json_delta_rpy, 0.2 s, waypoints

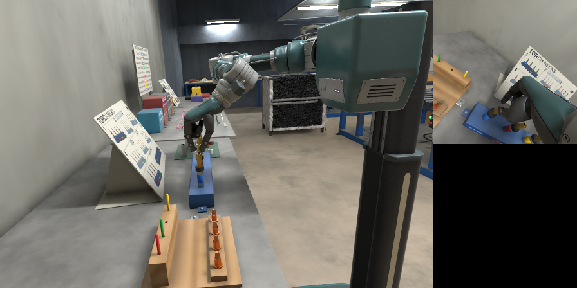R 469 15 968, 12 1 -99, 99 1 12, 1, tips 15 35 125, 16 57 126, 6 44 70, -9 40 62, -21 40 56. Base. Camera 444 707 1180, -4 -96 -29, -100 5 -5

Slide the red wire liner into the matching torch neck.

{"arm": {"position": {"x": 8.8, "y": 34.4, "z": 1.7}, "rotation": {"roll": 0.0, "pitch": 0.6, "yaw": 0.0}, "grip": 0.06, "thumb": {"thumb_x": 0.0, "thumb_y": -3.2, "thumb_z": 0.0}, "index": {"index_x": -1.0, "index_y": 4.2, "index_z": 0.1}, "middle": {"middle_x": 0.0, "middle_y": 0.0, "middle_z": 2.0}, "ring": {"ring_x": 0.0, "ring_y": 0.0, "ring_z": 2.0}, "little": {"little_x": 0.0, "little_y": 0.0, "little_z": 2.0}}, "base": {"forward": -0.1, "left": -0.1, "turn_left": 0.0}}
